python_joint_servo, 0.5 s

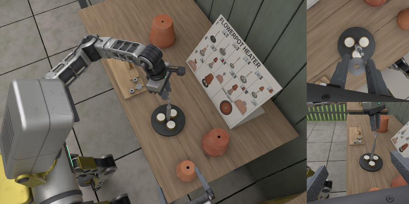R joints 39 53 2 108 -55 90 -50, 381 -213 344, 8 93 -35, 97 1 25, 110. L joints 88 32 -64 93 -94 99 11, 498 107 248, 18 -20 -96, -75 -67 0, 29. Torso joints 396. Base. Camera 290 -289 1079, 16 41 -90, 91 -42 -3
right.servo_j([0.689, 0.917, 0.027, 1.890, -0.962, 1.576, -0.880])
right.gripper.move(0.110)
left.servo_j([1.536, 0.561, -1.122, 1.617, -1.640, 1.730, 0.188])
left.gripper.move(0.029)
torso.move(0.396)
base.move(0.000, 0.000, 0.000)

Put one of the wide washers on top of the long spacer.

right.servo_j([0.689, 0.917, 0.027, 1.892, -0.962, 1.575, -0.879])
left.servo_j([1.541, 0.508, -1.136, 1.567, -1.658, 1.719, 0.188])
left.gripper.move(0.019)
